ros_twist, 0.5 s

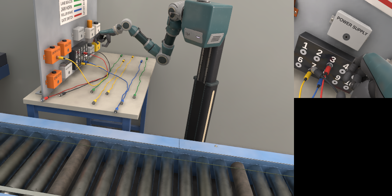R 371 -539 1028, 35 -8 -93, 66 -68 31, 10, tips 18 29 106, 18 65 108, 7 43 74, -10 40 66, -22 39 59. Base. Camera 1139 989 1486, -56 -71 -43, -81 58 9

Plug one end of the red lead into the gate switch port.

twist: {linear: {x: 0.018, y: -0.019, z: -0.013}, angular: {x: 0.43, y: -0.10, z: -0.55}}
gripper: {position: 0.010}
thumb: {thumb_x: 0.000, thumb_y: 0.000, thumb_z: 0.000}
index: {index_x: 0.000, index_y: 0.000, index_z: 0.000}
middle: {middle_x: 0.000, middle_y: 0.000, middle_z: 0.000}
ring: {ring_x: 0.000, ring_y: 0.000, ring_z: 0.000}
little: {little_x: 0.000, little_y: 0.000, little_z: 0.000}
cmd_vel: {linear: {x: 0.000, y: 0.000}, angular: {z: 0.000}}
